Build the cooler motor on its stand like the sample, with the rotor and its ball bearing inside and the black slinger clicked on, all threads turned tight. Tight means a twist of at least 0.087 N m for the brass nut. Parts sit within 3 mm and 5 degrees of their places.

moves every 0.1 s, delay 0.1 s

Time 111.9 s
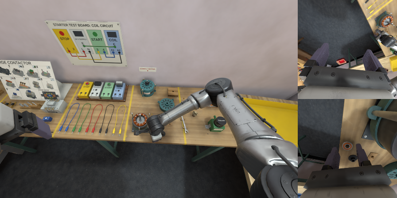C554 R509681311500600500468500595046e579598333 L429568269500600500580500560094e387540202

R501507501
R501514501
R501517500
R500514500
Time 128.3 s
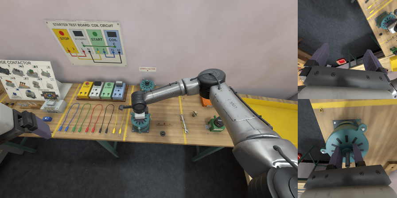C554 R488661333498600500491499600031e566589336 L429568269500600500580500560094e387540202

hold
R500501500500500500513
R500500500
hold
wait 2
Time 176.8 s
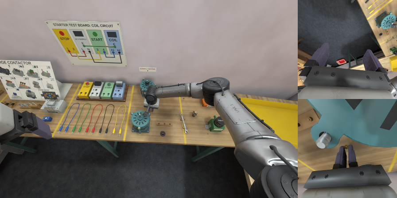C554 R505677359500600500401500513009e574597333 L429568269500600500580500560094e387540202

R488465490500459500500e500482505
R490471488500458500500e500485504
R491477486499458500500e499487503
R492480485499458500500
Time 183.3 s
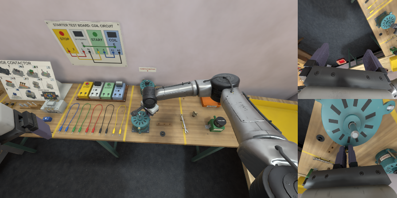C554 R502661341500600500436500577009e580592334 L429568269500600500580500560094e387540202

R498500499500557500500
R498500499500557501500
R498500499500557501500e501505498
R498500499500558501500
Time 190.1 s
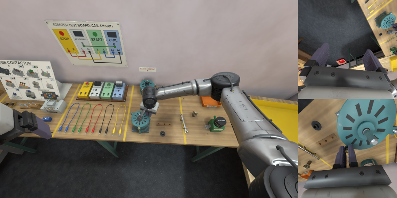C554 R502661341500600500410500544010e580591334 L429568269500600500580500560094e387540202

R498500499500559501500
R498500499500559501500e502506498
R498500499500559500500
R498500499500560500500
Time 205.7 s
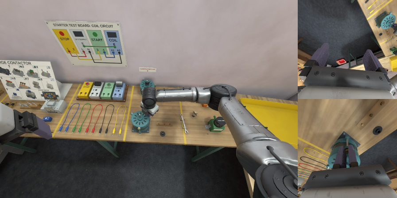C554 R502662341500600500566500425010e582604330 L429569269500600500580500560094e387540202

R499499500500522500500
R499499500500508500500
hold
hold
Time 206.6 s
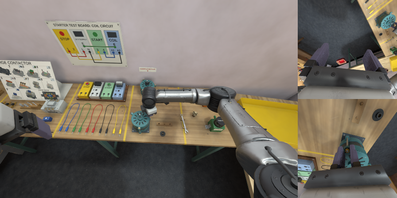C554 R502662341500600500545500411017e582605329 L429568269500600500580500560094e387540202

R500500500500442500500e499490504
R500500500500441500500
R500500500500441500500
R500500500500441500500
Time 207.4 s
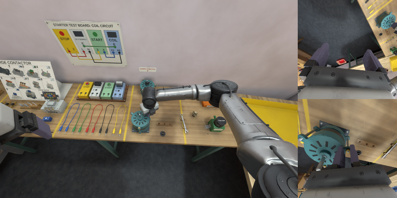C554 R502662341500600500585500552017e581598332 L429568269500600500580500560094e387540202

R500500500500441500500
R500500500500441500500
R500500500500442500500e498491503
R500500500500442500500
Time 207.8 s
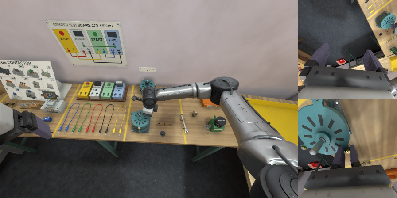C554 R502661341500600500518500598017e581596333 L429568269500600500580500560094e387540202

R500500500500442500500
R500500500500441500500
R500500500500441500500
R500500500500441500500e497490503
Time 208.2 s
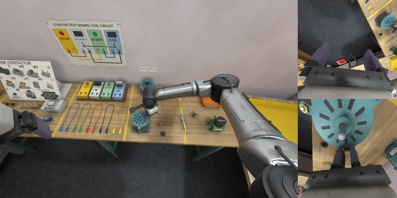C554 R502661341500600500449500586017e580593334 L429568269500600500580500560094e387540202

R500500500500442500500
R499499500500442500500
R500500500500442500500
R500500500500441500500
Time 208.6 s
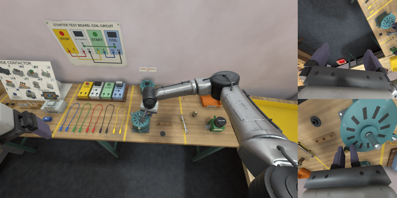C554 R502661341500600500400500510017e579590335 L429568269500600500580500560094e387540202

R500500500500443500483
R500500500500450500500e498492502
R500500500500461500500
R500500500500478501500
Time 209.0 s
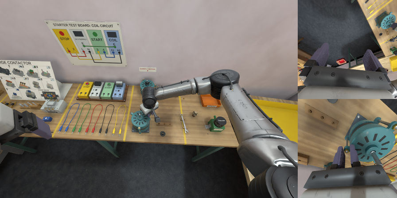C554 R502661341500600500423500437017e578588335 L429568269500600500580500560094e387540202

R500500500500492500500
hold
R500500500500500500500
hold
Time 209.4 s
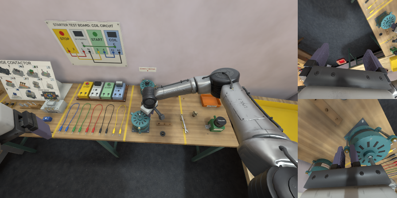C554 R502661341500600500437500422013e578587336 L429568269500600500580500560094e387540202

R499500499
hold
hold
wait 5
R499500499500523500500
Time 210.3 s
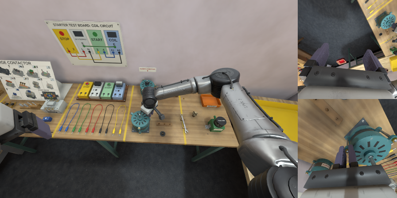C554 R502661341500600500437500422010e578587336 L429568269500600500580500560094e387540202

R499500499500546500500
R499500499500558500500
R499500499500559500500
R499500499500559500500e501504499
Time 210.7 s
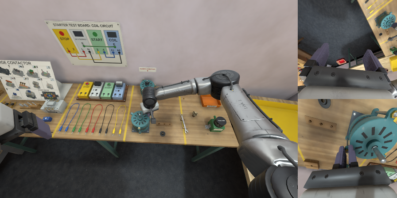C554 R502662341500600500404500473010e579589335 L429568269500600500580500560094e387540202

R499500499500559501500
R499500499500560500500
R498500499500560500500
R498500499500559501500e502506498
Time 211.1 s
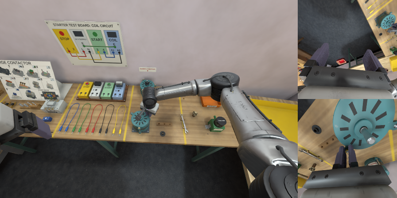C554 R502661341500600500410500544010e580591334 L429568269500600500580500560094e387540202

R498500499500559501500
R498500499500559501500
R498500499500559500500e502506498
R498500499500559500500
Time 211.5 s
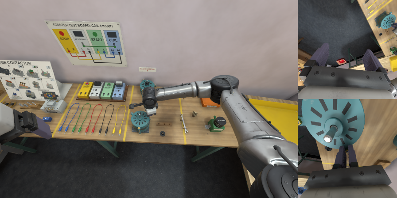C554 R502662341500600501482499598010e580594334 L429568269500600500580500560094e387540202

R498500499500560501500
R498500499500560501500e501506498
R498500499500559501500
R498500500500559500500
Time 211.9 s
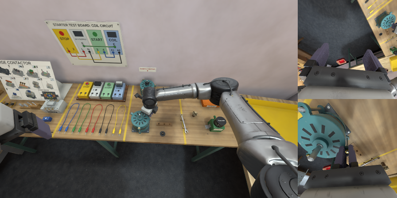C554 R502662341500600501561499580010e581597333 L429568269500600500580500560094e387540202

R498500500500559500500
R498500500500559500500e501505498
R498500500500559501500
R498500500500559501500
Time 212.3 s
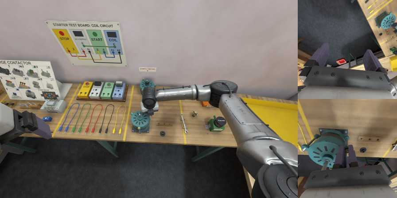C554 R502662341501600500598499519010e581599332 L429568269500600500580500560094e387540202

R499500500500559500500
R499500500500559500500
R499500500500558500510e500507497
R499500500500550500507
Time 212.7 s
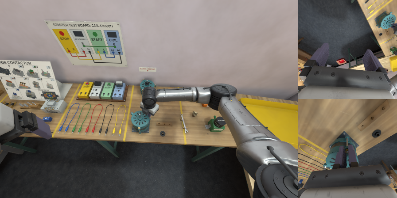C554 R502662341500600500574500433010e582603330 L429568269500600500580500560094e387540202

R499500500500539500500
R499500500500522500500
R500500500500509500500
hold
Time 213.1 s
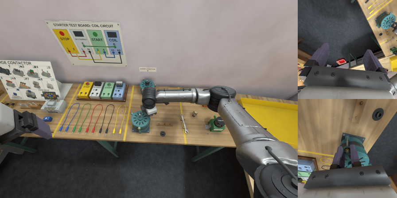C554 R502662341500600500536500407017e582605329 L429568269500600500580500560094e387540202

hold
hold
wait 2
R500500500500477500500
R500500500500454500500
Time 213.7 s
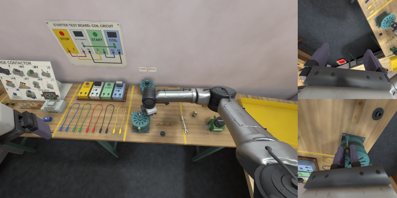C554 R502662341500600500537500407017e582606329 L429568269500600500580500560094e387540202

R500500500500442500500e499489505
R500500500500441500500
R500499500500441500500
R500500500500441500500
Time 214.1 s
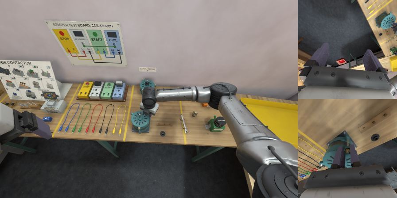C554 R502662341500600500588500453017e581602331 L429568269500600500580500560094e387540202

R500500500500442500500
R500500500500442500500e499489504
R500500500500442500500
R500500500500441500500
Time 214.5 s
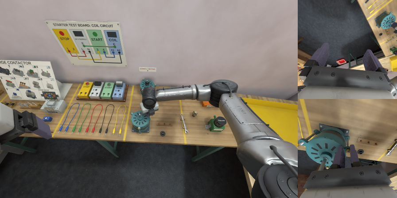C554 R502662341500600500594500534017e581599332 L429568269500600500580500560094e387540202

R500500500500441500500
R500500500500441500500
R500500500500441500500
R500500500500442500500e498491503
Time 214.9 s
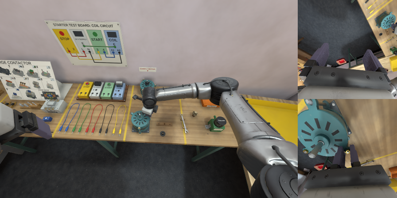C554 R502662341500600501529500596017e581596333 L429568269500600500580500560094e387540202

R500500500500442500500
R500499500500442500500
R500500500500441500500
R500500500500441500500
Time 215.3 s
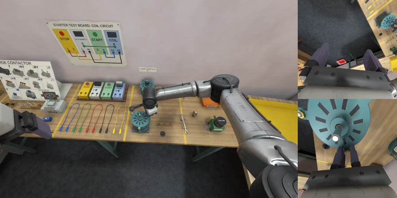C554 R502662341500600500449500586017e580593334 L429568269500600500580500560094e387540202

R500500500500441500500e496491503
R500500500500442500500
R499500500500442500500
R500500500500441500500
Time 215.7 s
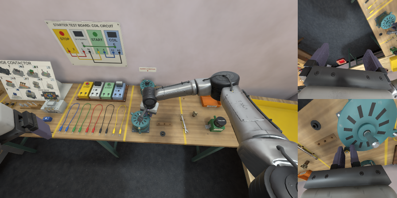C554 R502662341500600500402500520017e579590335 L429568269500600500580500560094e387540202

R500500500500441500500
R500500500500443500483e498493502
R500500500500451500500
R500499500500462500500
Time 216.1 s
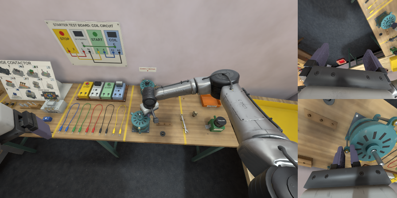C554 R501662341500600500418500442017e578588335 L429568269500600500580500560094e387540202

R500500500500478500500
R500500500
hold
hold
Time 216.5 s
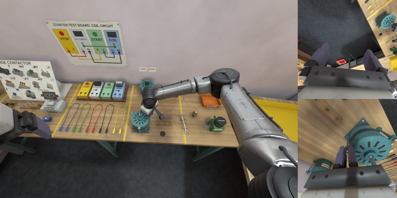C554 R502662341500600500437500423009e578587336 L429568269500600500580500560094e387540202

R499500499500522500500
R499500499500545500500
R499500499500557501500e502503499
R499500499500558501500
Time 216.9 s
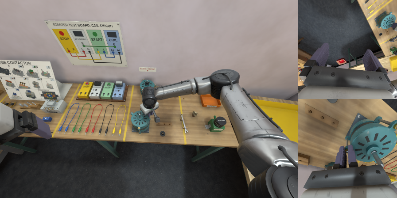C554 R502662341500600500417500444009e578588335 L429568269500600500580500560094e387540202

R499500499500558500500
R499500499499558500500
R499500499500558500500
R498500499500558500500
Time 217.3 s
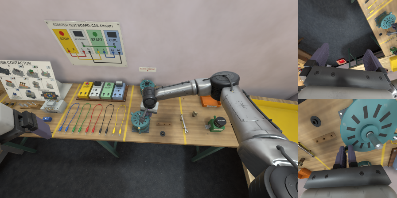C554 R502662341500600500405500531009e579590335 L429568269500600500580500560094e387540202

R498500499500558500500e501503499
R498500499500558501500
R498500499500558501500
R498500499500558501500
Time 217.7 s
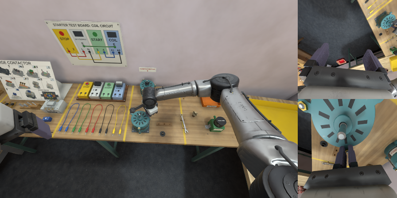C554 R502662341500600500457500590009e580592334 L429568269500600500580500560094e387540202

R498500499500558500500
R498500499500558500500e500506498
R498500499500558501500
R498500500500558501500
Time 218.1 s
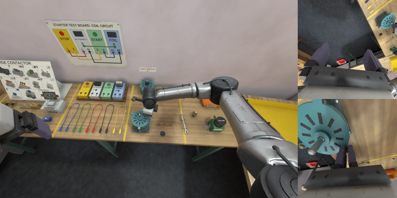C554 R502662341501600500535499594009e580596333 L429568269500600500580500560094e387540202

R498500500500558501500
R498500500500558500500e500506498
R498500500500558500500
R498500500500558500500
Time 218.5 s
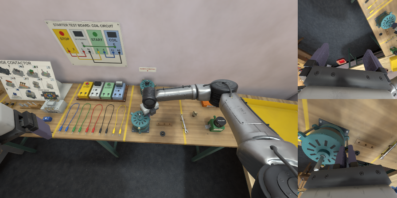C554 R502662341501600500592499539009e581599332 L429568269500600500580500560094e387540202

R498500500500558500500
R499500500500558500500e501506498
R499500500500558500500
R499500500501557500500
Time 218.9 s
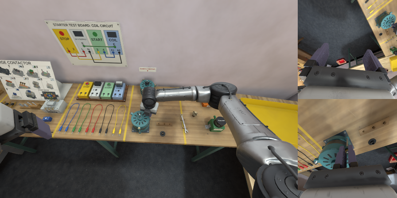C554 R502662341501600500592499460009e581601331 L429568269500600500580500560094e387540202

R499500500501549500500
R499500500500538500510
R499500500500522501508
hold
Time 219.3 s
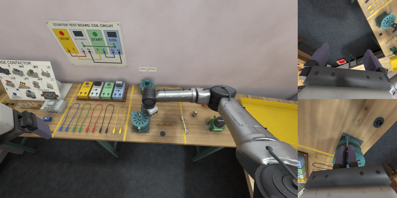C554 R502662341501600500551499414009e582605330 L429568269500600500580500560094e387540202

R499500500500501500500
hold
hold
hold
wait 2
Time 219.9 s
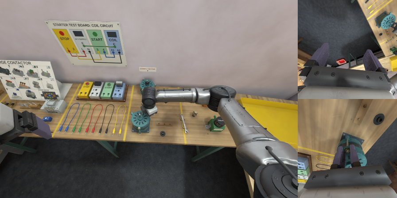C554 R502662341500600500548500412017e582605329 L429568269500600500580500560094e387540202

R500494500
R503489501500497500503
R515490511500482500500e514487502
R530496522500466500500e524483501
R539502528500457500500e529483499
